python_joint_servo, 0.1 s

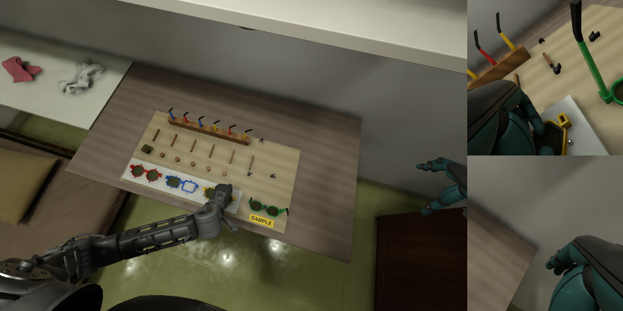R joints 73 98 -77 128 -113 54 -142, 449 -409 341, 0 0 -100, 100 0 0, 96, tips 15 -12 123, 21 106 124, 4 106 125, -13 107 122. L joints -7 30 -53 116 -22 -70 65, 321 82 23, 1 0 -100, -100 -2 -1, 9, tips 17 -29 106, 18 -62 107, 7 -44 74, -10 -40 66. Torso joints 462. Base. Head 17 69. Camera 213 17 821, 35 11 -93, 30 -96 0
right.servo_j([1.265, 1.713, -1.346, 2.234, -1.967, 0.942, -2.475])
right.gripper.move(0.096)
right.move_thumb(0.015, -0.012, 0.123)
right.move_index(0.021, 0.106, 0.124)
right.move_middle(0.004, 0.106, 0.125)
right.move_ring(-0.013, 0.107, 0.122)
left.servo_j([-0.123, 0.516, -0.931, 2.026, -0.390, -1.217, 1.142])
left.gripper.move(0.009)
left.move_thumb(0.017, -0.029, 0.106)
left.move_index(0.018, -0.062, 0.107)
left.move_middle(0.007, -0.044, 0.074)
left.move_ring(-0.010, -0.040, 0.066)
torso.move(0.462)
base.move(0.000, 0.000, 0.000)
head.move(0.301, 1.201)

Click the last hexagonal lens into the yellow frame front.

right.servo_j([1.266, 1.714, -1.346, 2.235, -1.967, 0.942, -2.476])
left.servo_j([-0.129, 0.517, -0.932, 2.014, -0.398, -1.205, 1.150])
left.gripper.move(0.008)
left.move_thumb(0.017, -0.031, 0.107)
left.move_index(0.018, -0.063, 0.108)
left.move_middle(0.007, -0.043, 0.074)
